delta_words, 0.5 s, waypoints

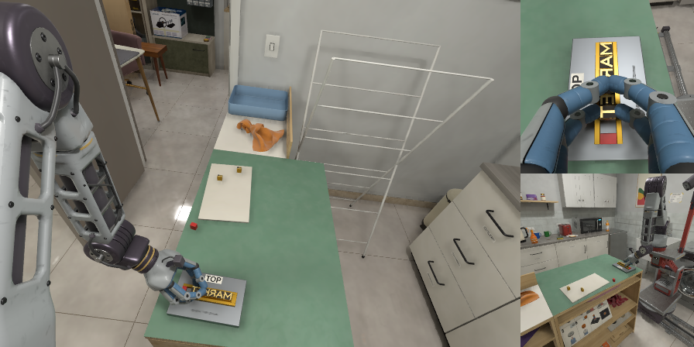R -99 673 269, 70 71 -9, -13 1 -99, 0, tips 18 -3 146, 18 7 146, -18 15 146, -18 -15 146. Base. Camera 730, 7 68 73, 100 -10 0

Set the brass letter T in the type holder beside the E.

R up 1 open 26t500481501i500514501m500508500r500492500
